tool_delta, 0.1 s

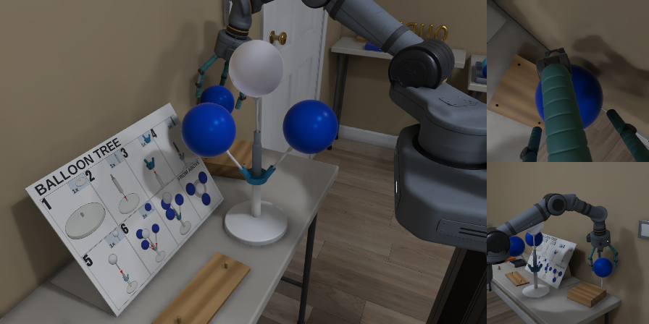R -80 465 1117, -29 96 3, -81 -26 53, 127. Base. Camera 1440, 0 53 85, 100 1 0

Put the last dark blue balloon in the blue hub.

R500501521500500500500
